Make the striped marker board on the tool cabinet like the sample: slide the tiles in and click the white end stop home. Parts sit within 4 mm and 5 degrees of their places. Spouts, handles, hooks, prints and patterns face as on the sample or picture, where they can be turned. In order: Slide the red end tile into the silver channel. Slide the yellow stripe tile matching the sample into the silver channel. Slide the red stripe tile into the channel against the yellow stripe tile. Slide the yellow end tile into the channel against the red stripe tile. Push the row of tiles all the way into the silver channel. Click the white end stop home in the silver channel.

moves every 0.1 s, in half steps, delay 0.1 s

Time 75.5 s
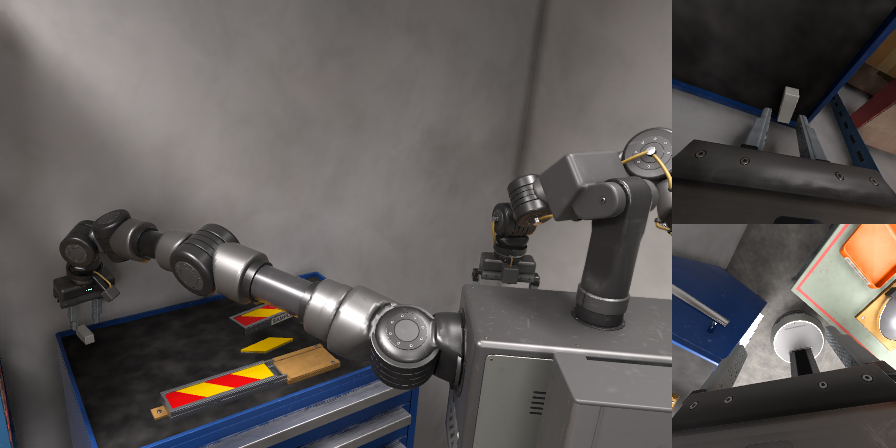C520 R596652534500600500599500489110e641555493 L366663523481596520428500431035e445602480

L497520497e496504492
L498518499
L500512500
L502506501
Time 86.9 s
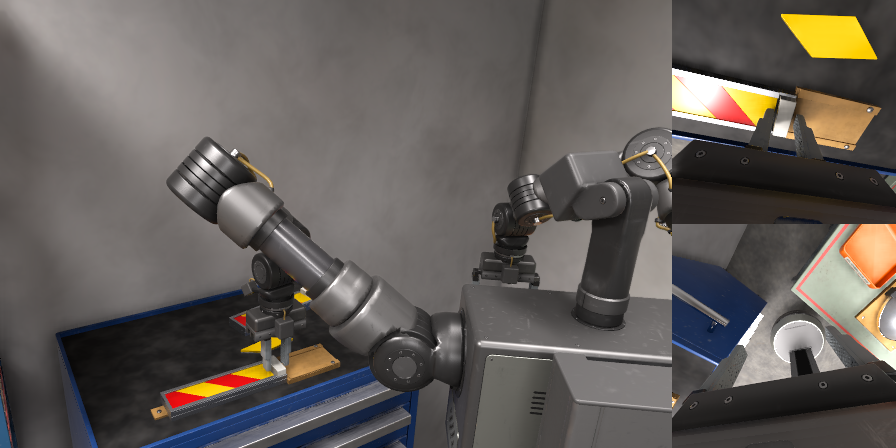C520 R596652534500600500599500489110e641555493 L473668496500600500584500554029e454558452

hold
hold
hold
hold
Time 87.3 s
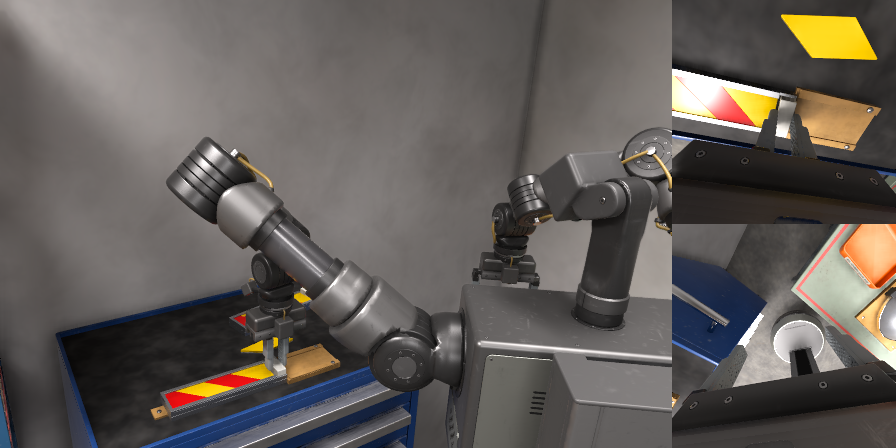C520 R596652534500600500599500489110e641555493 L473667496500600500584500554019e454558452

hold
hold
L502498501
hold
L502496501
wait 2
L502496501500500500511
hold
L502490501
L503482499500500500540
L501470498500500500540
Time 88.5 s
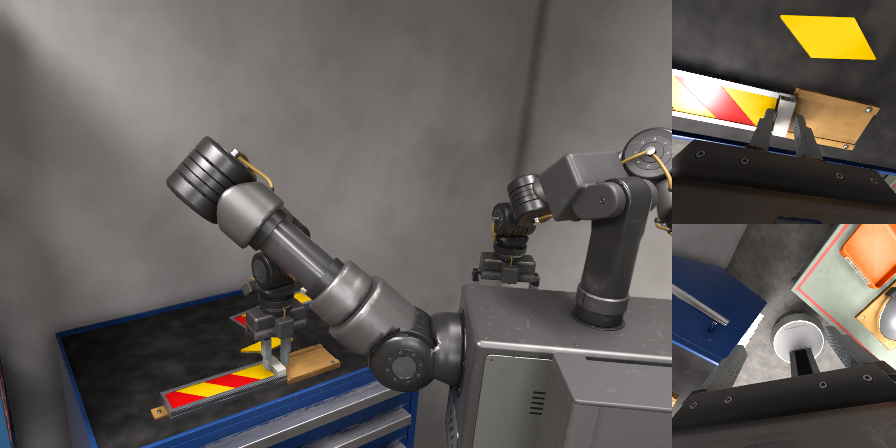C520 R596652534500600500599500489110e641555493 L473667496500600500584500554030e455557452

L501458498500500500540
L500446500500500500540
L500440500500500500537e511482461
L500436500e503492459
